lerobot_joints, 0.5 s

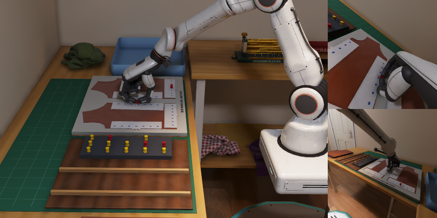R joints 31 22 104 34 31 -70, 644 -255 18, 0 1 -100, 100 -4 0, 0, tips 24 52 154, 26 79 156, 9 62 94, -14 58 83, -30 57 75. Torso joints 347. Base. Camera 547 1293 785, -1 -89 -46, -100 0 1
{"j1.pos": 31.3, "j2.pos": 22.0, "j3.pos": 104.0, "j4.pos": 33.8, "j5.pos": 30.7, "j6.pos": -69.8, "grip.pos": 0, "thumb_x.pos": 24.5, "thumb_y.pos": 51.9, "thumb_z.pos": 154.3, "index_x.pos": 26.0, "index_y.pos": 79.4, "index_z.pos": 155.9, "middle_x.pos": 9.3, "middle_y.pos": 61.8, "middle_z.pos": 93.6, "ring_x.pos": -13.7, "ring_y.pos": 57.9, "ring_z.pos": 83.3, "little_x.pos": -30.2, "little_y.pos": 57.5, "little_z.pos": 75.2, "t1.pos": 346.5, "forward.pos": 0.0, "left.pos": 0.0, "turn_left.pos": 0.0}

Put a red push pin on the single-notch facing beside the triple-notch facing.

{"j1.pos": 31.4, "j2.pos": 21.1, "j3.pos": 103.3, "j4.pos": 31.3, "j5.pos": 32.2, "j6.pos": -68.0, "grip.pos": 0, "thumb_x.pos": 25.1, "thumb_y.pos": 55.0, "thumb_z.pos": 153.3, "index_x.pos": 26.9, "index_y.pos": 77.1, "index_z.pos": 154.9, "middle_x.pos": 9.3, "middle_y.pos": 63.0, "middle_z.pos": 91.5, "ring_x.pos": -14.8, "ring_y.pos": 59.4, "ring_z.pos": 81.3, "little_x.pos": -29.9, "little_y.pos": 57.8, "little_z.pos": 74.6, "t1.pos": 346.5, "forward.pos": 0.0, "left.pos": -0.1, "turn_left.pos": 0.0}
